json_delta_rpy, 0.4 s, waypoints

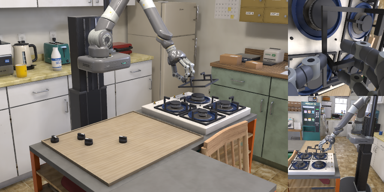R 496 295 196, 58 8 -81, 80 12 58, 41, tips 0 -27 176, 30 15 175, 0 37 179, -30 15 175. Base. Camera 1625 -1164 645, -68 67 -30, 70 71 0

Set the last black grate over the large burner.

{"arm": {"position": {"x": -38.3, "y": 71.7, "z": -13.5}, "rotation": {"roll": -1.1, "pitch": 9.5, "yaw": -9.0}, "grip": 0.17, "thumb": {"thumb_x": 0.0, "thumb_y": 15.2, "thumb_z": -5.1}, "middle": {"middle_x": 0.0, "middle_y": -25.1, "middle_z": -8.0}}}
